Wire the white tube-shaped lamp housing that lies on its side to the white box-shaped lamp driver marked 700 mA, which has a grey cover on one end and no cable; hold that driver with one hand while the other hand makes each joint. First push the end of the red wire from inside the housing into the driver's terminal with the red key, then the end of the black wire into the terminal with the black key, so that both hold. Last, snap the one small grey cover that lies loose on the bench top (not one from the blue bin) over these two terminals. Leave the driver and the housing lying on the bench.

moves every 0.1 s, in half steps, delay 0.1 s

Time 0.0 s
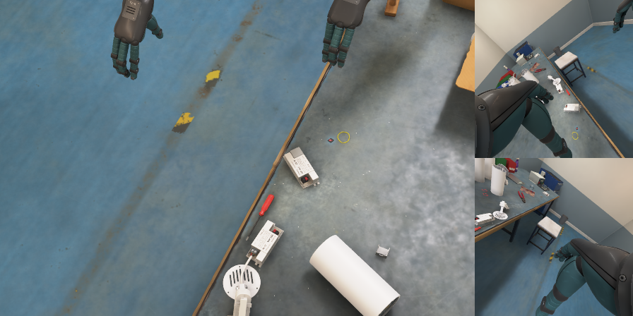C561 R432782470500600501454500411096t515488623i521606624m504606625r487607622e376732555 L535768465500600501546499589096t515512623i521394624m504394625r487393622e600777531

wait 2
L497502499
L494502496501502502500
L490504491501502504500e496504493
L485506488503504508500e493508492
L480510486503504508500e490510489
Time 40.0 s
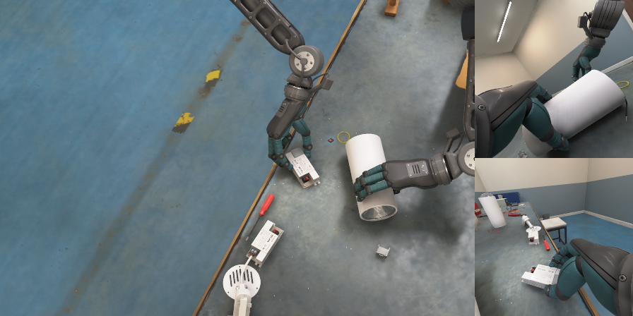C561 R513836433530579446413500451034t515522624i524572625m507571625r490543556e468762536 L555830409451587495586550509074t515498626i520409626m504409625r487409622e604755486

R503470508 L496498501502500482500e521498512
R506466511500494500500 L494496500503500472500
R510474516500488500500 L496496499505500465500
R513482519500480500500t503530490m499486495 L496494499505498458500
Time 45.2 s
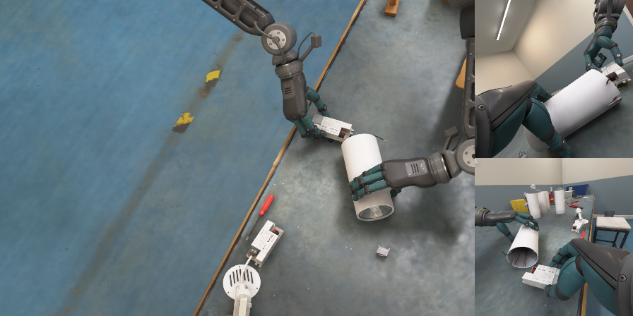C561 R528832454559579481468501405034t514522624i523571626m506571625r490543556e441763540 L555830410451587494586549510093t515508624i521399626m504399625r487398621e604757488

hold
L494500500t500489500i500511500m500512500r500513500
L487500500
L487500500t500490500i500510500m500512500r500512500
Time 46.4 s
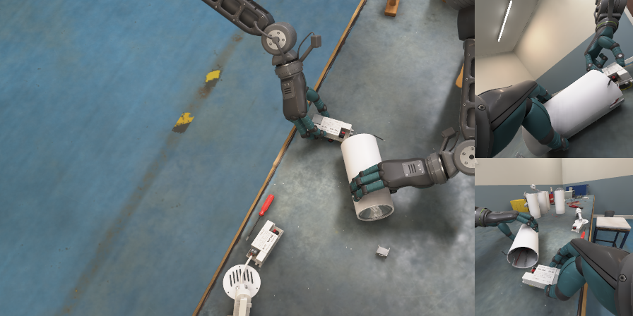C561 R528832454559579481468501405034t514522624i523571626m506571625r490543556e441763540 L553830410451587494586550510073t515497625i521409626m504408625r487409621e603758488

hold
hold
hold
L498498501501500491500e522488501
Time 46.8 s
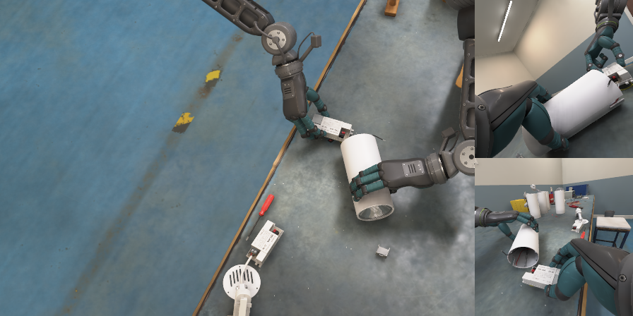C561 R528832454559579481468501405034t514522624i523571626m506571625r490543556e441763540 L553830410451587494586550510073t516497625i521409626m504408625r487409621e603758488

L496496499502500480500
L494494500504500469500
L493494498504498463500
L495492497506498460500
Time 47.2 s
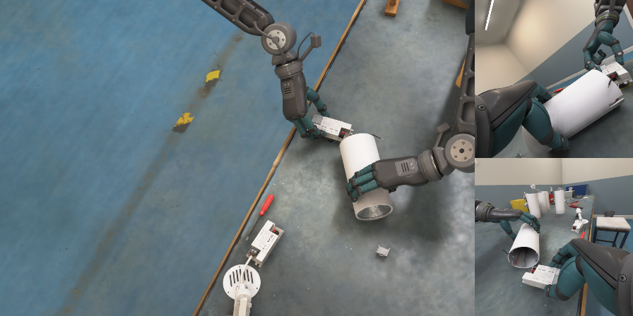C561 R528832454559579481468501405034t514522624i523571626m506571625r490543556e440763539 L552830410468595496594533511073t516497625i521409626m504408625r487409621e610753488

L495494497505500458500
L492494496505500458500
L489496498505500458500
L489496499506500460500
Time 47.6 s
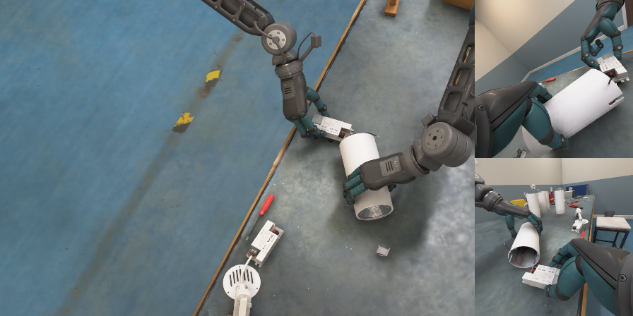C561 R528832454559579481468501405034t514522624i523571626m506571625r490543556e440763540 L552830410493600499599508512073t516497625i521409626m504408625r487409621e611748485

L489496499507500459500t499465496
L491498497507500458500
L491498497505500458500
L491500499503500459500
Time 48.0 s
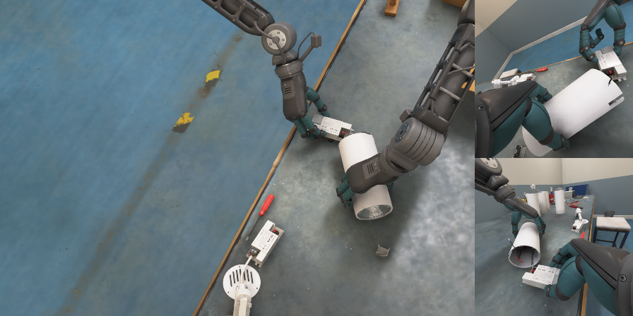C561 R528832454559579481468501405034t514522624i523571626m506571625r490543556e440763540 L551830410525597503596475511073t516497625i521409626m504408625r487409621e604742478

L493502498504498461500
Rt504529491i499484495m500487496 L493502498504498467500e451486474
L493500498504500473500
L497500499503500478500
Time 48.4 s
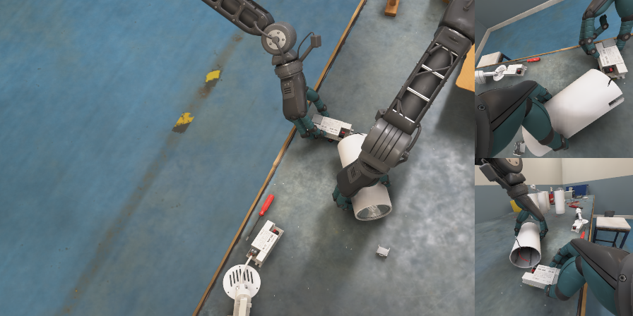C561 R528832454559579481468501405034t515522624i523571625m506571625r490543556e441763540 L551830410547588506588453511073t516497625i521409626m504408625r487409621e595739474

L497500499501500485500
L497500499501500491500
Rt503531490i498483495m499486495
hold
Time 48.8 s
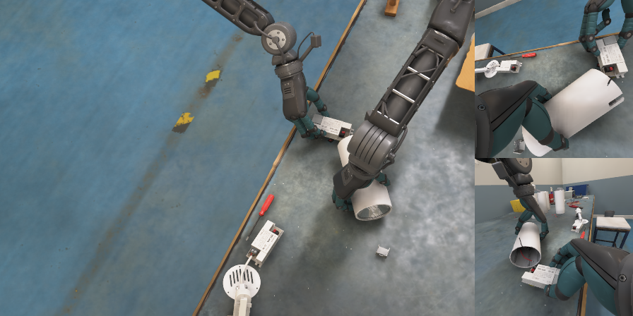C561 R528832454559579481468501405034t515522624i523571625m506571625r490543556e441763540 L551830409553584507584446510073t516497625i521409626m504408625r487409621e591739473

hold
Lt499482500i500509501m500506500r500503500
Lt501500500i500500501m500501500r500501500
Lt500502500i500498500m500498500r500498500
Lt500504500i500496500m500496500r500496500
Lt499509500i500494500m500488500r500489500
Lt499510499i500491499
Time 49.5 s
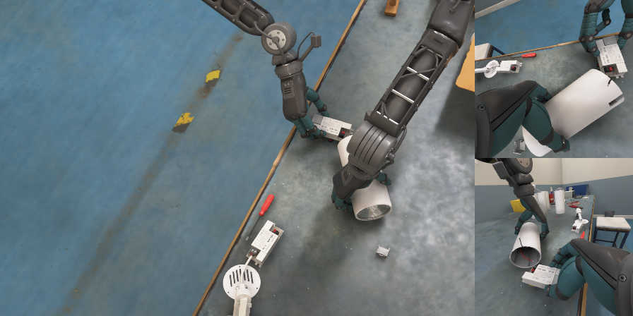C561 R528832454559579481468501405034t515522624i523571625m506571625r490543556e441763540 L551830409553585507584447510081t516501625i521405626m504405625r487406621e591739473

Lt499507499i500494499m500493500r500492500
hold
hold
hold
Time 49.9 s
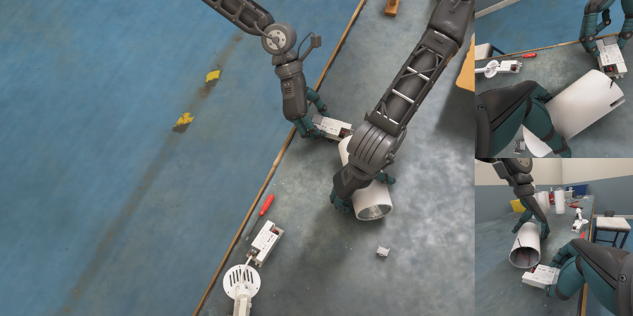C561 R528832454559579481468501405034t515522624i523571625m506571625r490543556e441763540 L551830409553585507584447510096t515509624i521397625m504396625r487396621e591739473

L498494501
L491484499
L484462497
L480438496
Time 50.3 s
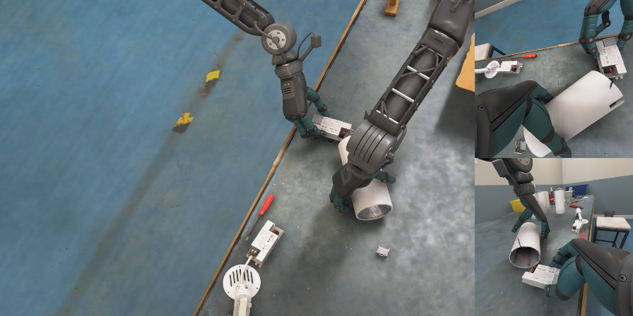C561 R528832454559579481468501405034t515522624i523571625m506571625r490543556e441763540 L550829409553584507584447510096t515510624i521397625m504396625r487396621e591739473

L482426498
L487430498
L494450500
L498476501
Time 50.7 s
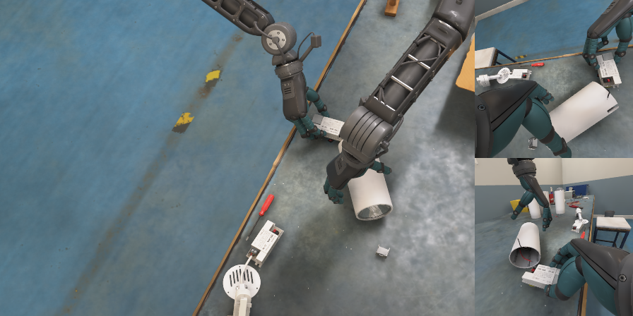C561 R528832454559578481468501405034t514522624i523571625m506571625r490543556e441763540 L546814409553585506584447510096t515510624i521397625m504396625r487396621e594733471

hold
hold
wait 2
Li499499500m500507500r500502501
Lt500501500i497498499m500529494r500522500
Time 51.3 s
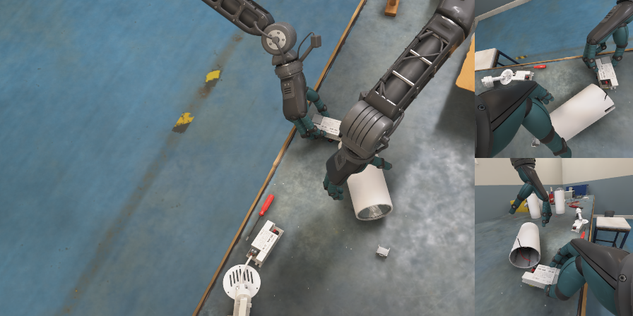C561 R528832454559579481468501405034t514522624i523571625m506571625r490543556e441763540 L546813409553585507584447510096t515510624i521397625m504396625r487396621e595733471

Lt500502500i495498499m501552474r501552484
Lt500502499i495497498m502549457r502559459
L500498500m504531457r503540446
hold
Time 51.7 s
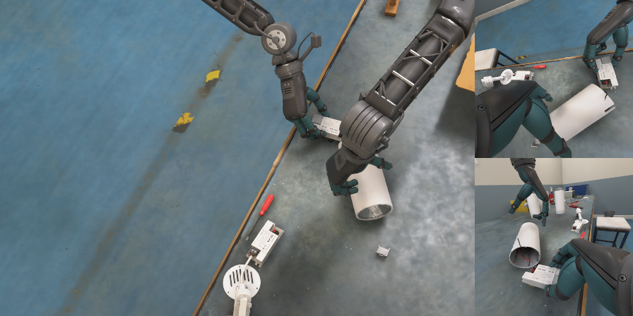C561 R528832454559579481468501405034t514522624i523571625m506571625r490543556e441763540 L546813409553585507584447510074t515511623i517397625m504446602r488445607e595733471

Lt500501500m500503493
Lm500501496r500500495
hold
Lm500500497
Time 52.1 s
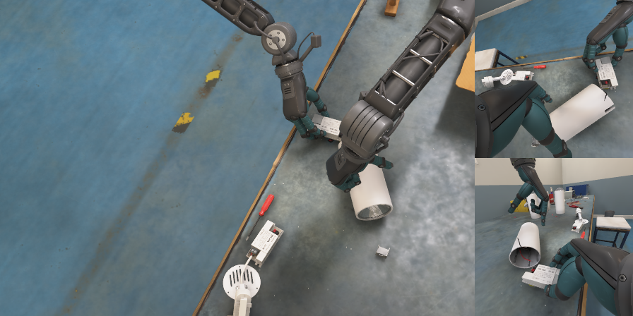C561 R528832454559579481468501405034t514522624i523571625m506571625r490543556e441763540 L546813409553585507584447510069t515512623i515399625m506457576r490460566e595733471

L501500502498500501500t500495501i500505500
L501496510494496506500t500488501i500511500
L507490521487492511500t500486501
L511484534482488516500t500487500
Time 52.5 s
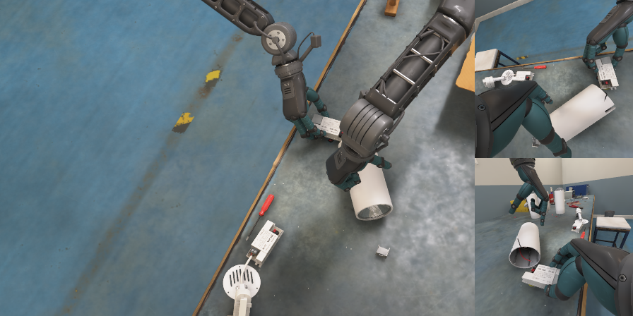C561 R528832454559579481468501405034t514522624i523571625m506571625r490543556e441763540 L546812410552585506585448512061t515507624i515405627m506457574r490460566e597733472

L513482544477486520500t500488500i500507499
L512480549476484523500t500487500i500512500
L513482551474482523500t500487500i500513500
L512480549475482525500t500489500i500512500
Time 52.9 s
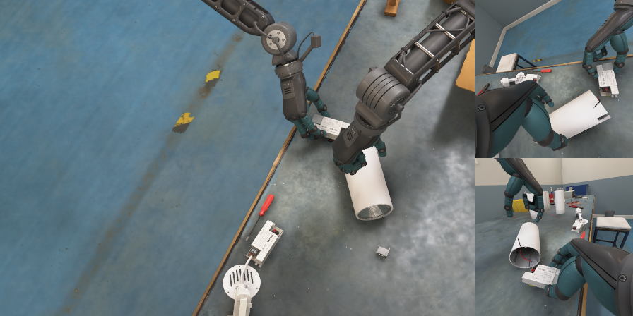C561 R528832454559579481468501405034t514522624i523571625m506571625r490543556e441763539 L548809417540592497589462526039t515491624i515416625m506457574r490460566e615730479

L512480549475482525500t500490500i500512500
L512482549476484523500t500491500i500512500
L512484549476484523500t500491500i500512500
L512482549474484523500t500490500i500505500
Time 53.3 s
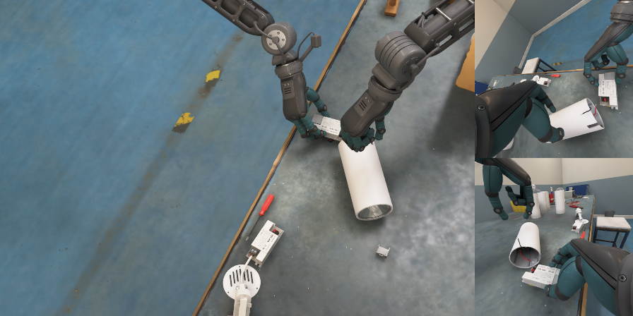C561 R528832454559579481468501405034t514522624i523571625m506571625r490543556e441763539 L550805428523596483589486544017t515477624i515433626m506457574r490460566e633724493

L512482549474482523500t500491500i500505500
L510488549474482523500t500494498i501509497m500500499r500500499
L507494546477482525500t500498500i500503500m500499500r501500500
L503508541477484525500t501492498i502509498m500500499r500500499
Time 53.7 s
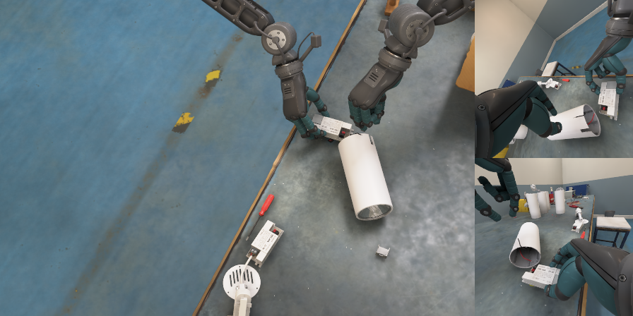C561 R528832454559579481468501405034t514522624i523571625m506571625r490543556e441763539 L552802438511594468583509555002t515467624i516442624m506457574r490460566e641719502

L499520534474484523500t500500501i500497501m500500501r500500501
L496530533474484523500t501493498i501507498m500500499r500500499
L492532532475484525500t499503501i498495501m500500501r500500501
L493536534475482525500i499496501
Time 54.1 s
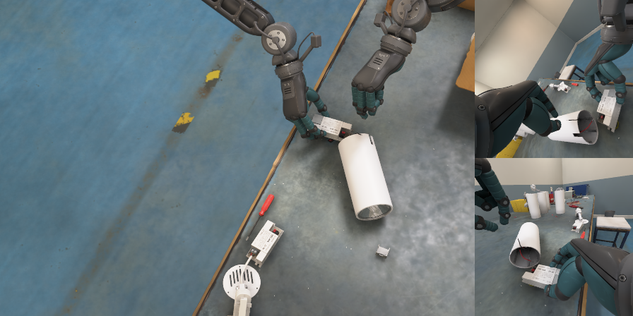C561 R528832454559579481468501405034t514522624i523571625m506571625r490543556e441763540 L551806445500589454574531560000t516463623i517445624m506456574r490460565e642722504

L493538534472482524500
L492538532472484524500e477558489
L491538530474484523500
L492542520474484523500
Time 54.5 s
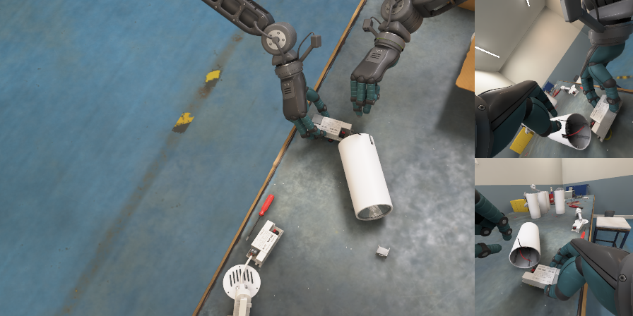C561 R528832454559579481468501405034t514522624i523571625m506571625r490543556e441763539 L550813451493578438559553560003t515466624i516440625m506456575r490460566e638733503

L494550513474482523500
L493558498474482523500
L493562485476482523500
L494554481481486519500
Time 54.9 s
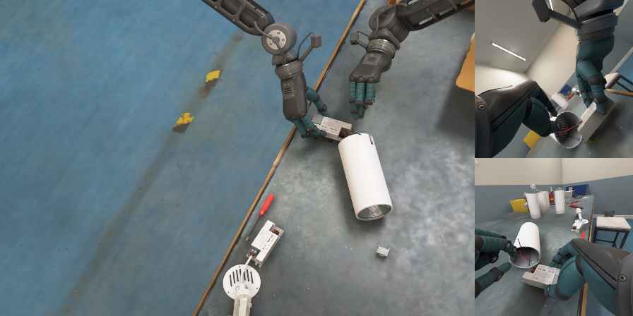C561 R528832454559579481468501405034t514522624i523571625m506571625r490543556e440763539 L548821453489566426544570556003t515466624i516440625m506456575r490460566e632745502

L496538487485490513500
L500520494492494507500
L501508496
hold
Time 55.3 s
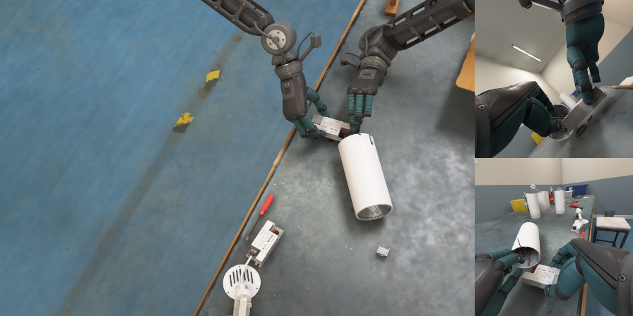C561 R528832454559579481468501405034t514522624i523571625m506571625r490543556e440763539 L547829450488556418532580551003t515466624i516440625m506456575r490460566e624757503

hold
hold
L499500498499502492500t500501500i500499500
L500502494499504484500
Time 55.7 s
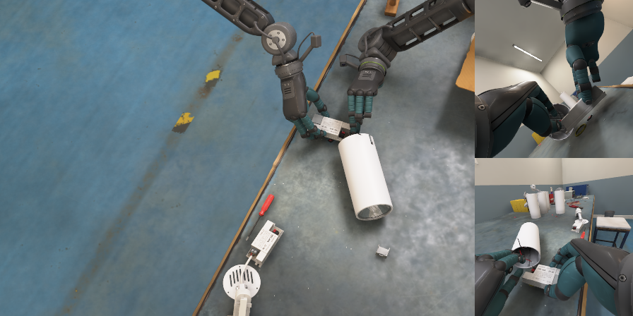C561 R528832454559579481468501405034t514522624i523571625m506571625r490543556e440763539 L547829449489557418532580551003t515466624i516440625m506456575r490460566e624757503

L500502487501504477500
L499502485501504472500t500501500
L497502486500504468500e499486485
L497504486500506468500
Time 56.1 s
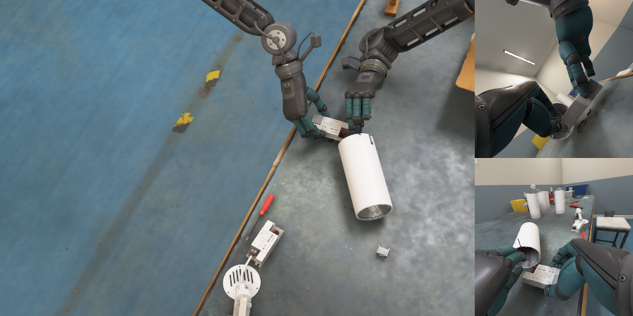C561 R528832454559579481468501405034t514522624i523571625m506571625r490543556e440763540 L547830447496558418547573549004t515467624i516439625m506456575r490460566e624755502

L499504484499504473500
L501506483499504479500
L501508485
L501510485
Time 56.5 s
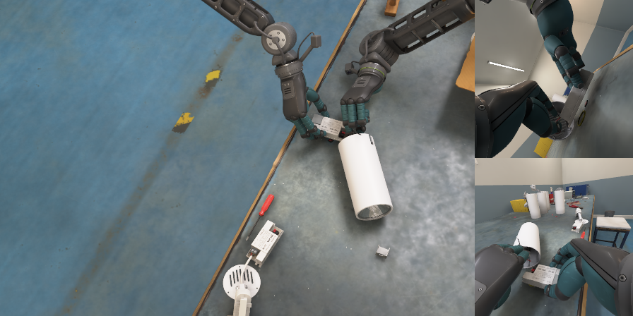C561 R528832454559579481468501405034t514522624i523571625m506571625r490543556e441763540 L547831444503557418560564547004t515468624i516439625m506456575r490460566e624753500

L500508487
L499506490
hold
L499502498
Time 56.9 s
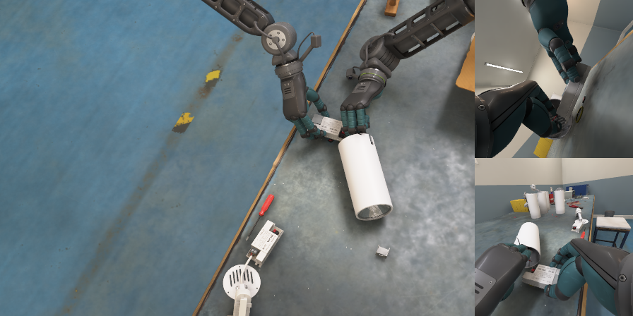C561 R528832454559579481468501405034t514522624i523571625m506571625r490543556e441763540 L547832442503557418561564547004t515468624i516439625m506456575r490460566e623754500

hold
Lm500500499
hold
hold
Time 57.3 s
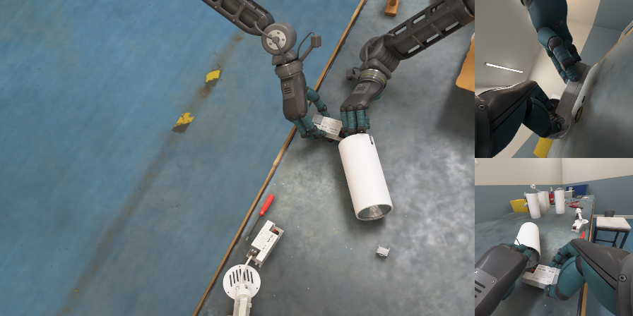C561 R528832454559579481468501405034t514522624i523571625m506571625r490543556e441763540 L547832442503557418560564547004t515468624i516439625m506456574r490460566e623754500

hold
hold
hold
hold
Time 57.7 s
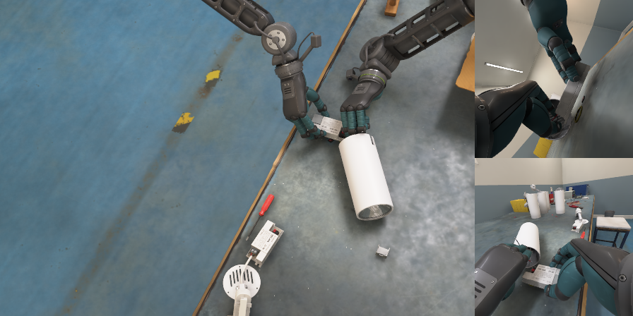C561 R528832454559579481468501405034t514522624i523571625m506571625r490543556e441763540 L547833441503557418560564547004t515468624i516439625m506456574r490460566e623754500

hold
hold
hold
Lt500496500i500504500
hold
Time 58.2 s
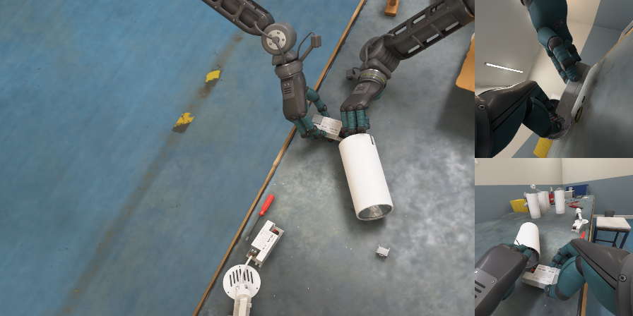C561 R528832454559579481468501405034t514522624i523571625m506571625r490543556e441763540 L547833441503557418560564547004t515468624i516439625m506456574r490460566e623754500

Lt500496500i500504500
Lt500496500i500505500
Lt500496500
Lt500496500i501505500
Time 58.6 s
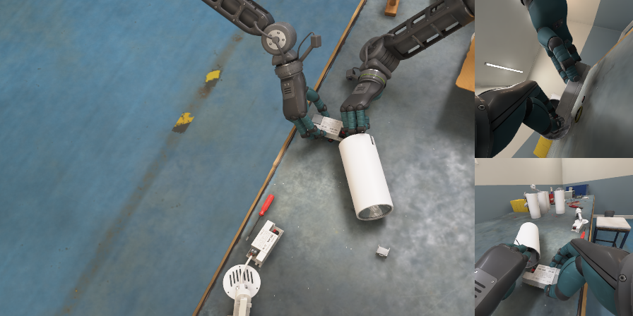C561 R528832454559579481468501405034t514522624i523571625m506571625r490543556e441763540 L547833441503557418560564547000t515463624i516445626m506456574r490460566e623754500

Lt500496500i501505499
Lt500496500i501505499
Lt500495500i501505499
Lt500497499i500503499
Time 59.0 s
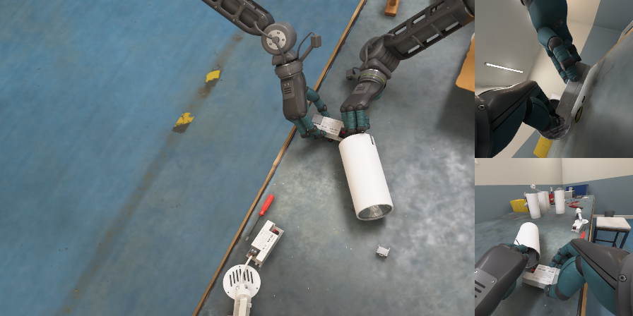C561 R528832454559579481468501405034t514522624i523571625m506571625r490543556e441763540 L547833441503557418560564547000t515459625i517448626m506456574r490460566e623754500

Lt501492497i501508497m500500498r500500498
Lm500500497r500500497
Lt501489497i501507497m500500497
Lm500500497r500500497
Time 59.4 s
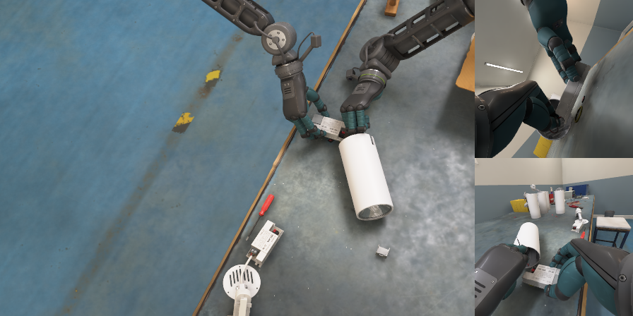C561 R528832454559579481468501405034t514522624i523571625m506571625r490543556e441763540 L547833441503557418560564547000t515461625i517451625m506456571r490460564e623754500

Lm500500497r500500497
Lm500500497
Lm500500497r500500497
Lm500500497r500499498
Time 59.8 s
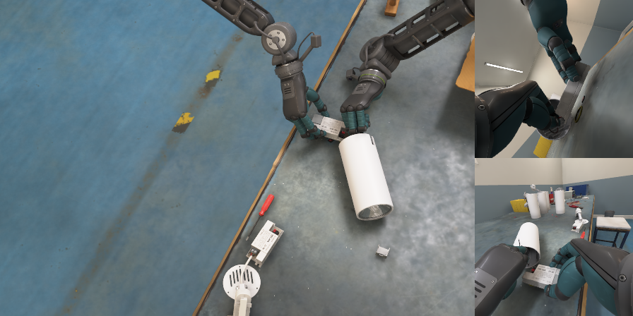C561 R528832454559579481468501405034t514522624i523571625m506571625r490543556e441763540 L547833441503557418560564547000t514460625i517451625m506456568r490460561e623754500

Lm500499498r500499498
hold
Lr500499499
hold
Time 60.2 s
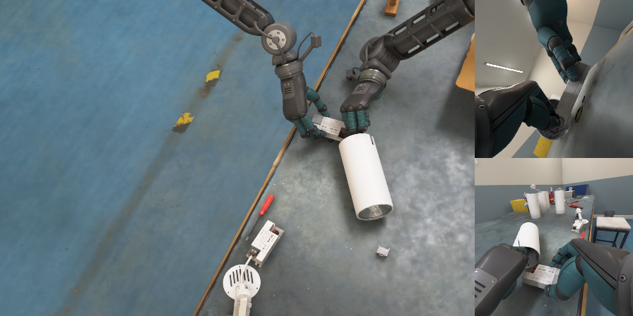C561 R528832454559579481468501405034t514522624i523571625m506571625r490543556e441763540 L547833441503557418560564547000t514460625i517451625m506455566r490459559e623754500

L499498504
L499496509
L500496513
L499496515
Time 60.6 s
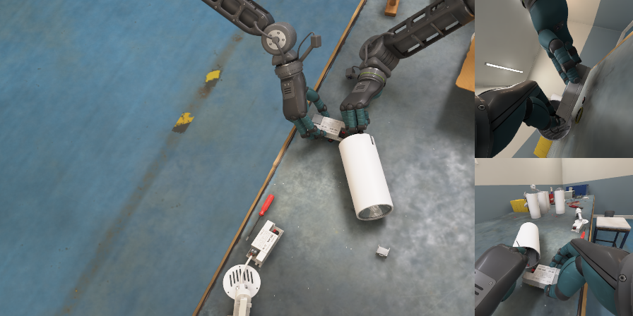C561 R528832454559579481468501405034t514522624i523571625m506571625r490543556e441763540 L547832443503557418560564547000t514460625i517451625m506455566r490458558e623754500

L499494517
L500494519
L501494515
L499496511
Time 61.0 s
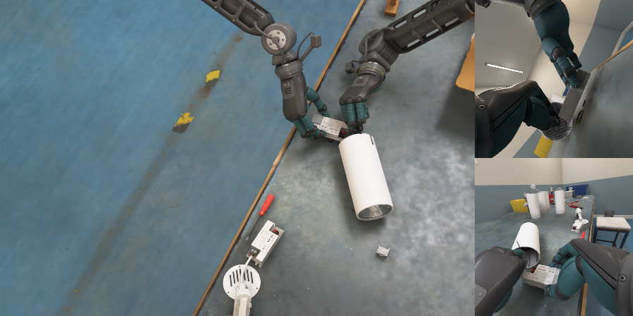C561 R528832454559579481468501405034t514522624i523571625m506571625r490543556e441763540 L547831446503557418560564547000t514460625i517451625m506455566r490458558e624754501

hold
hold
hold
R489498504499500503500
R478494510497502503500 L500500500502500499500
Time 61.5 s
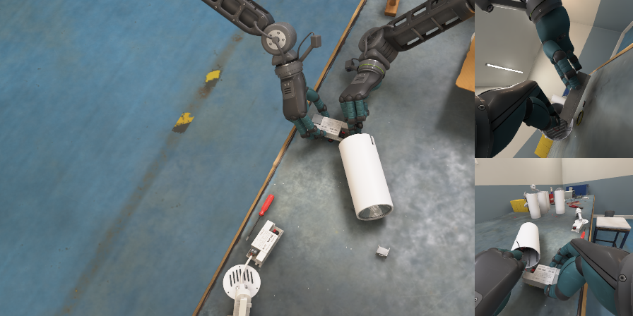C561 R528832454559579481468501405034t514522624i523571625m506571625r490543556e440763540 L547830447503557418560564547000t514460625i517451625m506455566r490458558e624754501

R465490516493504504500 L498498501508498497500
R462490519491504505500e463506523 L496494501515496493500
R470490523485506507500e468512525 L494490500524494490500
R480490523482508508500 L493488498530492488500
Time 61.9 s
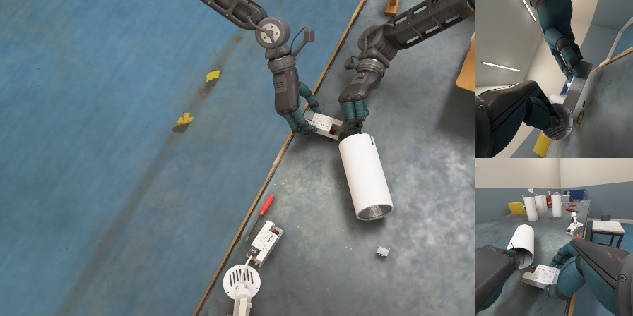C561 R522830456556580477466496406034t514522624i523571625m506571625r490543556e435764543 L547830447506561421561561551000t514460625i517451625m506455566r490458558e625752500

R491490528480510511500 L493488498532490487500
R492488528479510511500 L492490501533492487500
R495488529479510511500 L489490499533492487500
R494488527479510511500 L491492497533492487500
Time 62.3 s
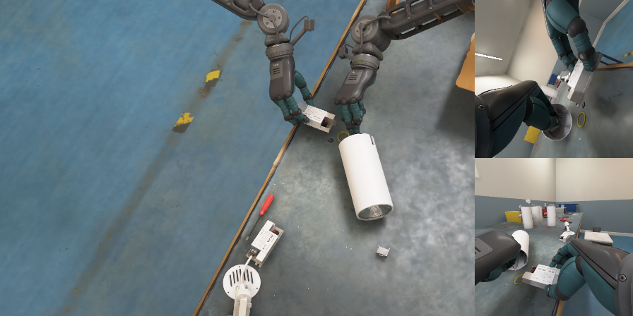C561 R518828462547579461461479410034t514522624i523571625m506571625r490543556e432769550 L546829448517577438562540567000t514460625i517451625m506455566r490458558e627747498

R498488526479510511500e504516520 L488492496532492487500e490484478
R498490524479510511500e509514514 L490494495532492487500
R503494516478510510500 L487494494534490489500t501487497i501509497m500500499r500500499
R507496508478510510500 L487496494534490489500t501489497i501507497
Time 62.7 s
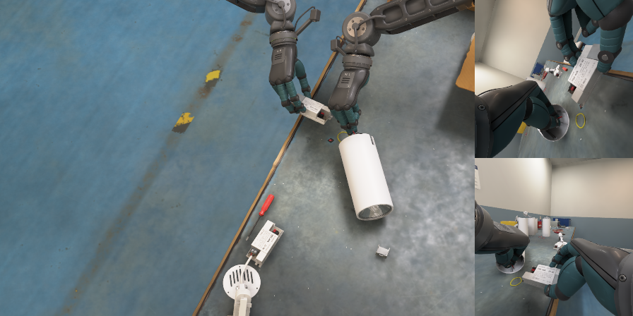C561 R517825466538576447458463417034t514522624i523571625m506571625r490543556e434773554 L544827447528586457561518577000t514460625i517451625m506455566r490458558e625745494

R513500500479510511500 L487494494533492487500t501488497i501508497
R515500495479510511500 L489494493533492487500
R516502492480510511500 L489496493533492487500
R515502493480510511500 L487496494532492487500
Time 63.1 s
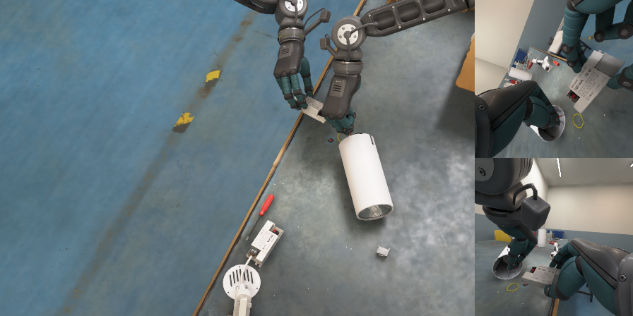C561 R520825466528569433456448427034t514522624i523571625m506571625r490543556e441776554 L542827447538590480557494582000t514458625i517449625m506455565r490458557e620745489

R513500496484508510500 L491498497527492491500
R509500497487506506500 L493496498519494494500
R506500498
Lr500500501
